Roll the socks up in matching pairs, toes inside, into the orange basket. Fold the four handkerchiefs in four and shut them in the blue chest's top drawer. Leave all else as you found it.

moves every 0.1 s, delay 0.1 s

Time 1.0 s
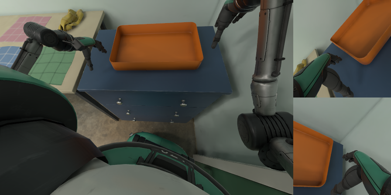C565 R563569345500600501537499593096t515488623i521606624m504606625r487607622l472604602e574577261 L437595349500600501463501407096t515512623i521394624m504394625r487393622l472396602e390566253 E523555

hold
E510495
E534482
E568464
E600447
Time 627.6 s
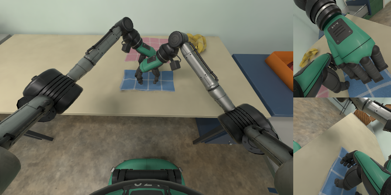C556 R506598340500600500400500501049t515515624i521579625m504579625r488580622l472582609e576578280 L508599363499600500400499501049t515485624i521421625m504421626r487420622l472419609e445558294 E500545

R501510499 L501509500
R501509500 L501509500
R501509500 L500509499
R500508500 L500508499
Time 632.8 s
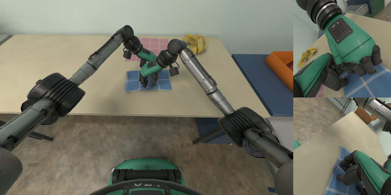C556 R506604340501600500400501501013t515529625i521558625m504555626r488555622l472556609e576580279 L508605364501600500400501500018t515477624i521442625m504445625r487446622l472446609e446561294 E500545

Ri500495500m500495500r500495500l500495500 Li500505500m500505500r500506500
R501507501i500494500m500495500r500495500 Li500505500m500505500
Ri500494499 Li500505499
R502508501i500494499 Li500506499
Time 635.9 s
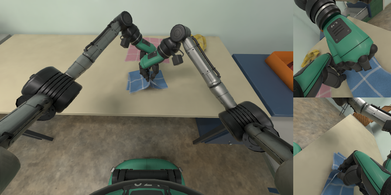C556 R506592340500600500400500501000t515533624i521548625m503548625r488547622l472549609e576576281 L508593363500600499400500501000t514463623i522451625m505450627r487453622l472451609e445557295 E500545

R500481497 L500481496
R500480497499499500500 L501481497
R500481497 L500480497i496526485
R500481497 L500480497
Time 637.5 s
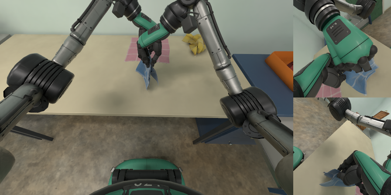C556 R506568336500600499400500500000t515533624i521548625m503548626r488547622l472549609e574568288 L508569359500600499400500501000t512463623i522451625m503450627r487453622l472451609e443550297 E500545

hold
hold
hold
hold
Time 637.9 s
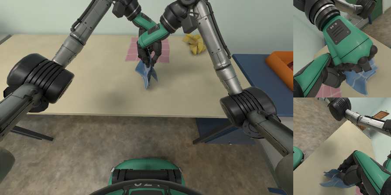C556 R506569336500600499400500500000t515533624i521548625m503548626r488547622l472549609e575568288 L508569359500600499400500501000t512463623i522451625m503450627r487453622l472451609e443550297 E500545

hold
hold
hold
hold
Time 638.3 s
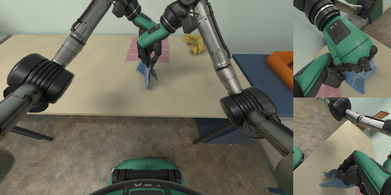C556 R506569336500600499400500500000t515533624i521548625m503548626r488547622l472549609e575568288 L508569359500600499400500501000t512463623i522451625m503450627r487453622l472451609e443550297 E500545

hold
hold
hold
hold
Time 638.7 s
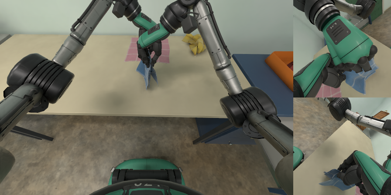C556 R506569336500600499400500500000t515533624i521548625m503548626r488547622l472549609e574568288 L508569359500600499400500501000t512463623i522451625m503450627r487453622l472451609e443550297 E500545

hold
hold
hold
hold
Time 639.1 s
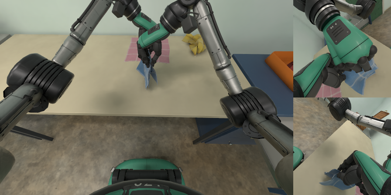C556 R506569336500600499400500500000t515533624i521548625m503548626r488547622l472549609e574568288 L508569359500600499400500501000t512463623i522451625m503450627r487453622l472451609e443550297 E500545

hold
hold
hold
hold
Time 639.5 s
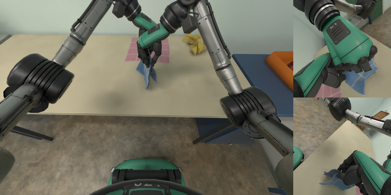C556 R506569336500600499400500500000t515533624i521548625m503548626r488547622l472549609e574568288 L508569359500600499400500501000t512463623i522451625m503450627r487453622l472451609e443550297 E500545

hold
hold
hold
hold
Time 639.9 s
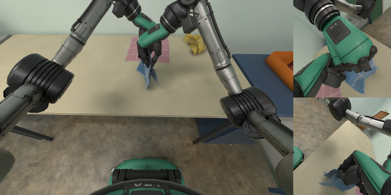C556 R506569336500600499400500500000t515533624i521548625m503548626r488547622l472549609e575568288 L508569359500600499400500501000t511463623i522451625m503450627r487453622l472451609e443550297 E500545

hold
hold
hold
hold
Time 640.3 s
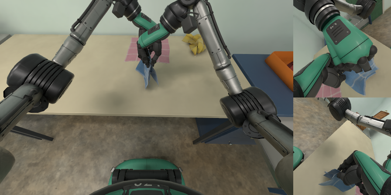C556 R506569336500600499400500500000t515533624i521548625m503548626r488548622l472549609e574568288 L508569359500600499400500501000t511463623i522451625m503450627r487453622l472451609e443550297 E500545

hold
hold
hold
hold
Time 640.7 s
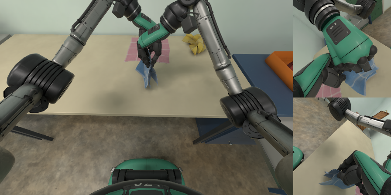C556 R506569336500600499400500500000t515533624i521548625m503548626r488548622l472549609e574568288 L508570359500600499400500501000t511464623i522451625m503450627r487453622l472451609e443550297 E500545

hold
hold
hold
hold
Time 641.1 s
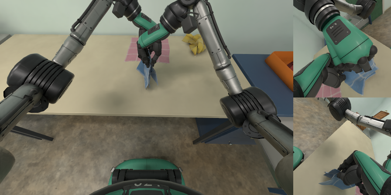C556 R506569336500600499400500500000t515533624i521548625m503548626r488548622l472549609e574568288 L508569359500600499400500501000t511463623i521451625m503450627r487453622l472451609e443550297 E500545

hold
hold
hold
hold
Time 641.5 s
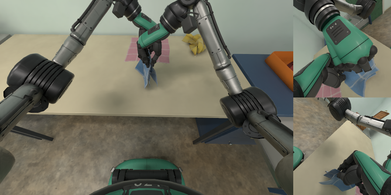C556 R506569336500600499400500500000t515533624i521548625m503548626r488548622l472549609e574568288 L508569359500600499400500501000t511463623i522451625m503450627r487453622l472451609e443550297 E500545

hold
hold
hold
hold
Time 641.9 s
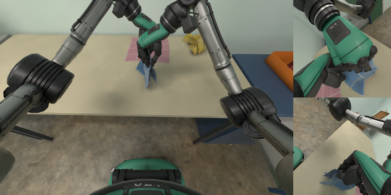C556 R506569336500600499400500500000t515533624i521548625m503548626r488548622l472549609e574568288 L508569359500600499400500501000t511463623i521451625m503450627r487453622l472451609e443550297 E500545

hold
hold
hold
hold
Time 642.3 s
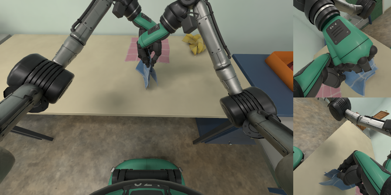C556 R506569336500600499400500500000t515533624i521548625m503548626r488548622l472549609e574568288 L508569359500600499400500501000t511463623i521451625m503450627r487453622l472451609e443550297 E500545

R500497499 L500496500
R500489499e502487498 L500488499501500500500e509495496
R500481499501500500500e503476496 L500480499e515488493
R501478498e503472494 L500478499e517481492
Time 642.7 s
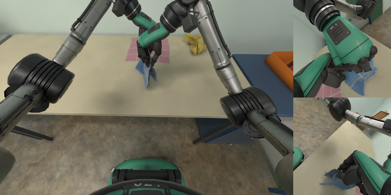C556 R506568336500600499400500500000t515533624i521548625m503548626r488548622l472549609e575567288 L508569359500600499400500501000t511463623i521451625m503450627r487453622l472451609e444550297 E500545

R501487498e502480495 L500487499e515486493
R500496501499500500500e502490497 L500496501e512495496
R500503502 L500503502499500500500
hold
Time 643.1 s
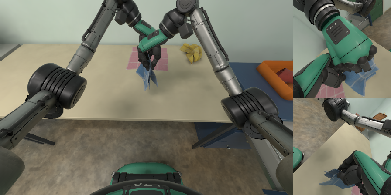C554 R506570340500600500400500500000t515533624i521548625m503548626r488548622l472549609e575567291 L508571363500600500400500501000t511463623i522451625m503450627r487453622l472451609e450553298 E500545

hold
hold
R500498498i497475486
B499499500
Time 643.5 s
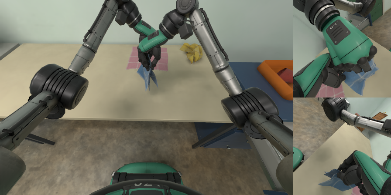C554 R506570340500600499400500500000t515533624i521548625m503548626r488547622l472549609e576567290 L508571363500600499400500501000t511463623i522451625m503450627r487453622l472451609e450553298 E500545

B496495500
B492489500
B487482501
B482476501
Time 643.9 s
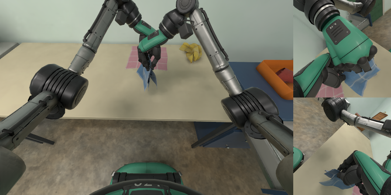C554 R506571340500600499400500500000t515533624i521548625m503548626r488547622l472549609e576567290 L508572363501600498400501501000t511463623i522451625m503450627r487453622l472451609e451553297 E500545

B478471501
B475467501
B473463501
B470460501
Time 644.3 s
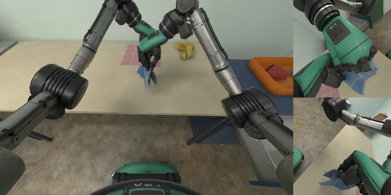C554 R506570340500600499400500500000t515533624i521548625m503548626r488547622l472549609e576567290 L508571363501600499400501501000t511463623i521451625m503450627r487453622l472451609e451553298 E500545

B468457501
B466455501
B465454501
B465454501
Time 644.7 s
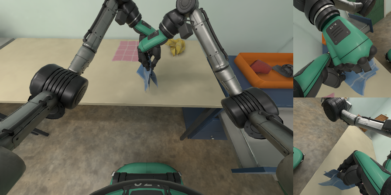C554 R506570340500600499400500500000t515533624i521548625m503548626r488547622l472549609e576567290 L508571363501600499400501501000t511463623i521451625m503450627r487453622l472451609e450553298 E500545

B466454501
B467456502
B469459502
B472462501
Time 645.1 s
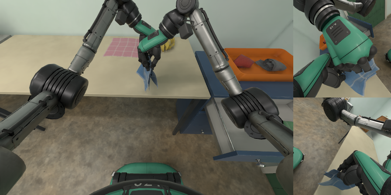C554 R506570340500600499400500500000t515533624i521548625m503548626r488547622l472549609e575567290 L508571363500600499400500501000t511463623i522451625m503450627r487453622l472451609e450553298 E500545

B474465500
B477470501
B481475501
B486481500
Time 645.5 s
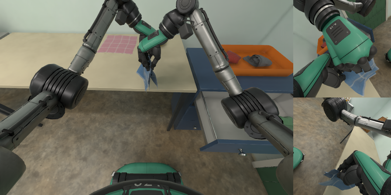C554 R506570340500600499400500500000t515533624i521548625m503548626r488547622l472549609e575567290 L508571363500600499400500501000t511463623i522451625m503450627r487453622l472451609e450553298 E500545

B490487500
B495493500
B498495500
B501492498
